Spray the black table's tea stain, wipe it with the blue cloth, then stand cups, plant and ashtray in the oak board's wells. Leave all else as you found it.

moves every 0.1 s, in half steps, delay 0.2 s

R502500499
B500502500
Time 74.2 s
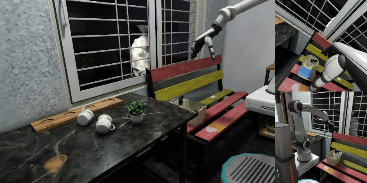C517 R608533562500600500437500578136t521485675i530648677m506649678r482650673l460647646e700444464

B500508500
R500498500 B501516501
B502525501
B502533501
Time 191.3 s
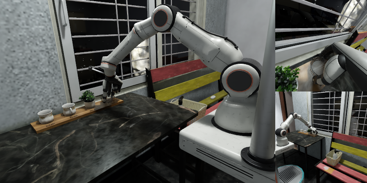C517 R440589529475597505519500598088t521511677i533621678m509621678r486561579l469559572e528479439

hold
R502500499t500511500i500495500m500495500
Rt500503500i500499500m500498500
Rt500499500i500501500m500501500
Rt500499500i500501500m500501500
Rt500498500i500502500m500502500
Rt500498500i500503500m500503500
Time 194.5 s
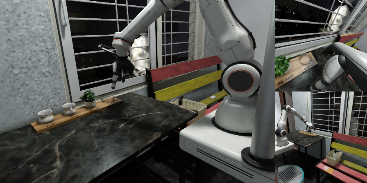C517 R462559509474597505520500598136t521485675i534649677m509649678r486557594l470556585e553452419

hold
hold
hold
hold
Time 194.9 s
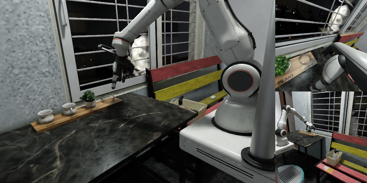C517 R462559509475597505519500598136t521485675i534649677m509649678r486557594l470556585e553452419

hold
hold
hold
hold
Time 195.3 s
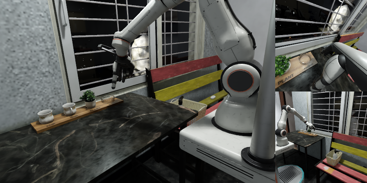C517 R462559509475597505519500598136t521485675i534649677m509649678r486557594l470556585e553452419

hold
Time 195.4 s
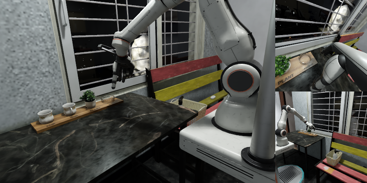C517 R462559509475597505519500598136t521485675i534649677m509649678r486557594l470556585e553452419

hold
hold
hold
hold
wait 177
done
